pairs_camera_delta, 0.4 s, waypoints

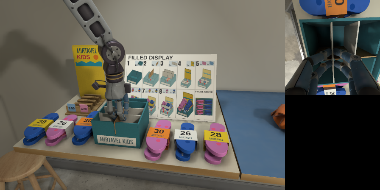R -86 79 760, 6 88 46, 22 -46 86, 0, tips 18 -8 146, 18 8 146, -18 9 146, -18 -7 146. Base. Camera 475, -4 -91 -41

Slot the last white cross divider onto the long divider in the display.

position x=+0 y=+2 z=+0 grip=+10 thumb thumb_x=+0 thumb_y=-6 thumb_z=+0 index index_x=+0 index_y=+6 index_z=+0 middle middle_x=+0 middle_y=+6 middle_z=+0 ring ring_x=+0 ring_y=-7 ring_z=+0 | base forward=+0 left=+0 turn_left=+0.0
